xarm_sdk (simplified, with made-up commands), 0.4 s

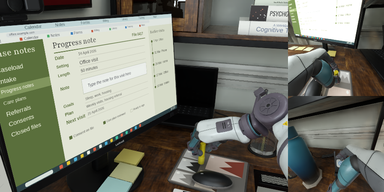R 347 -140 130, 42 46 -78, 74 -67 0, 119, tips 21 -14 152, 30 130 154, 6 130 155. L 597 341 63, 51 -15 -85, -40 -91 -9, 9, tips 22 -41 153, 30 -72 155, 6 -68 155. Camera 44 820 490, 84 -42 -35, -44 -90 1
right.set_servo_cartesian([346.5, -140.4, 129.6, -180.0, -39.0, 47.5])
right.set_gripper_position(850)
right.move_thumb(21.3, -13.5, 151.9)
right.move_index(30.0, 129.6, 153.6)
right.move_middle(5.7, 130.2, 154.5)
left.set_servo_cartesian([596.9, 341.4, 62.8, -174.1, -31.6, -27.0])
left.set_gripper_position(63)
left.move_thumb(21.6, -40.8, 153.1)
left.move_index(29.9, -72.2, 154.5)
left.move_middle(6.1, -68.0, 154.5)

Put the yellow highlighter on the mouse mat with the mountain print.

right.set_servo_cartesian([346.9, -140.3, 129.8, -180.0, -39.0, 47.6])
left.set_servo_cartesian([597.8, 341.9, 62.5, -174.2, -31.5, -26.9])
left.set_gripper_position(72)
left.move_thumb(21.9, -39.7, 153.1)
left.move_index(30.2, -72.9, 154.3)
left.move_middle(5.8, -68.8, 154.2)
